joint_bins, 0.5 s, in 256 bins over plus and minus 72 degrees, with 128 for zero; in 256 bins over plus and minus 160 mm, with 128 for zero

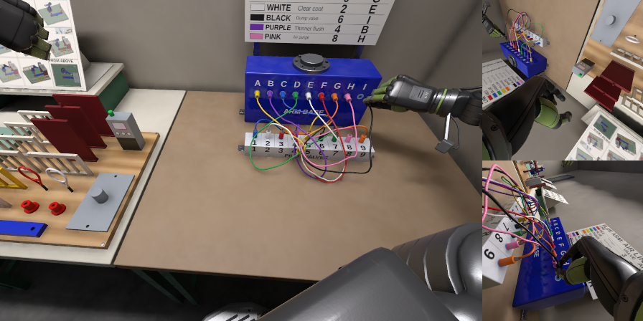R joints 99 106 -109 78 -7 51 46, 412 -602 145, 79 -5 -62, 43 76 49, 1, tips 15 36 124, 16 58 126, 6 45 63, -11 43 56, -22 42 51. L joints 128 21 -125 57 -37 61 59, 664 137 333, 81 2 -59, 38 75 54, 14, tips 15 -26 124, 15 -68 126, 6 -43 74, -10 -40 66, -21 -39 60. Torso joints 389. Base. Head -26 49. Camera 93 -37 505, 59 -29 -75, -44 -90 0

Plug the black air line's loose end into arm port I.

130 124 121 123 135 128 122 0 127 117 134 125 141 136 128 128 127 128 128 128 128 128 128 128 128 128 128 128 128 128 37 128 128 128 128 128 128 128 128 128 128 128 128 128 128 128 128 128 128 128 128 128
